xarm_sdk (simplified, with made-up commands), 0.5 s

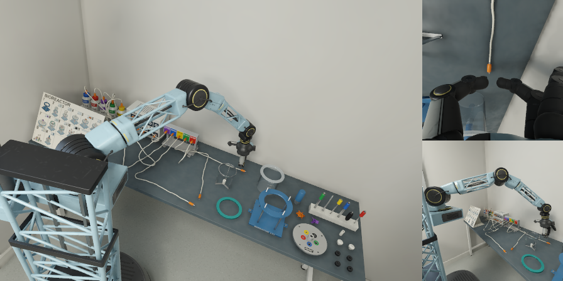R 709 -645 880, 11 -19 -98, 98 -15 13, 15, tips 0 -20 158, 30 123 159, 0 18 160, -30 121 160. Base. Camera -588 -432 2015, 78 1 -62, 15 -97 17
arm.set_servo_cartesian([708.6, -645.0, 879.7, 172.2, 9.7, 80.1])
arm.set_gripper_position(83)
arm.move_thumb(0.0, -20.2, 157.7)
arm.move_index(30.3, 123.0, 158.6)
arm.move_middle(0.0, 17.9, 159.9)
arm.move_ring(-30.3, 121.0, 159.6)
base.move(0.0, 0.0, 0.0)

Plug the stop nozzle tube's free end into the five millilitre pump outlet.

arm.set_servo_cartesian([692.4, -641.8, 878.0, 173.5, 9.9, 88.9])
arm.set_gripper_position(116)
arm.move_thumb(0.0, -23.2, 157.7)
arm.move_index(30.3, 126.0, 155.6)
arm.move_middle(0.0, 20.9, 159.9)
arm.move_ring(-30.3, 125.8, 155.8)
base.move(0.2, 0.0, 0.0)
